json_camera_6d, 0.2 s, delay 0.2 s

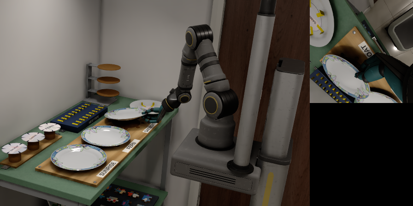R -49 54 1837, -97 -2 25, 6 95 31, 0, tips 13 33 104, 17 44 105, 4 44 105. Base. Camera 731, 8 -94 -34
{"arm": {"position": [-0.049, 0.054, 1.837], "rotation": [0.247, -0.312, 0.918, 0.060, 0.950, 0.307], "gripper": 0.000, "thumb": [0.013, 0.033, 0.104], "index": [0.017, 0.044, 0.105], "middle": [0.004, 0.044, 0.105]}, "base": [0.000, 0.000, 0.000]}

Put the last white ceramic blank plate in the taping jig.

{"arm": {"position": [-0.052, 0.080, 1.843], "rotation": [0.242, -0.300, 0.923, 0.336, 0.918, 0.210], "gripper": 0.000, "thumb": [0.015, 0.062, 0.088], "index": [0.016, 0.025, 0.094], "middle": [0.004, 0.034, 0.100]}, "base": [0.000, 0.000, 0.000]}
